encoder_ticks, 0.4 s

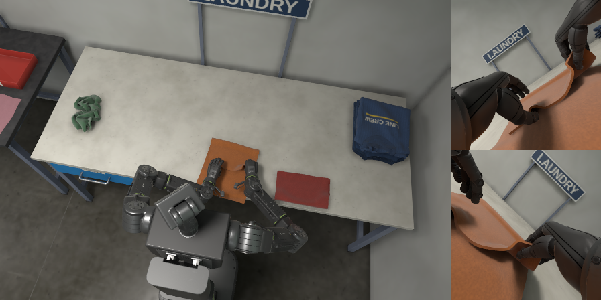R joints 17 44 -50 108 -20 -41 71, 532 -165 840, 49 9 -87, 85 15 50, 0, tips 15 33 106, 19 47 107, 4 44 107, -11 38 103, -23 40 92. L joints 51 18 -107 96 -37 -80 117, 500 -32 838, 67 -18 -72, -73 1 -68, 40, tips 13 -13 105, 17 -65 105, 3 -66 105, -10 -66 102, -23 -68 91. Torso joints 755. Base. Camera -220 -154 2467, 45 6 -89, 18 -98 2
2243,2551,1475,3278,1823,1586,2850,0,15,33,106,19,47,107,4,44,107,-11,38,103,-23,40,92,2626,2257,832,3140,1630,1138,3374,40,13,-13,105,17,-65,105,3,-66,105,-10,-66,102,-23,-68,91,755,0,0,2048

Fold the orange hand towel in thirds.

2243,2551,1475,3278,1822,1586,2850,1,16,64,93,16,27,99,4,33,102,-11,38,103,-23,40,92,2598,2253,879,3102,1611,1184,3359,40,13,-13,105,17,-65,105,3,-67,105,-10,-66,102,-23,-69,91,756,0,0,2048
